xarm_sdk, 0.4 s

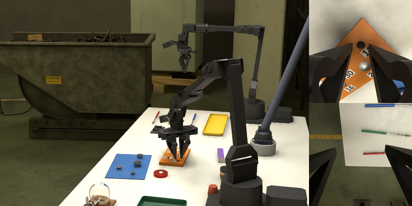R 396 -471 230, 3 -1 -100, -8 100 -1, 66. L 306 191 33, 1 0 -100, 76 65 0, 22. Camera 16 1819 678, 22 -94 -26, -97 -23 0
right.set_servo_cartesian([395.9, -471.4, 229.6, -179.2, 1.5, -175.6])
right.set_gripper_position(850)
left.set_servo_cartesian([305.8, 191.3, 32.6, 179.9, 0.4, 130.4])
left.set_gripper_position(278)

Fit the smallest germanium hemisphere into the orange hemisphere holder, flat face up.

right.set_servo_cartesian([395.9, -471.4, 229.7, -179.2, 1.5, -175.6])
left.set_servo_cartesian([306.1, 191.8, 33.8, 179.7, 0.2, 130.5])
left.set_gripper_position(208)
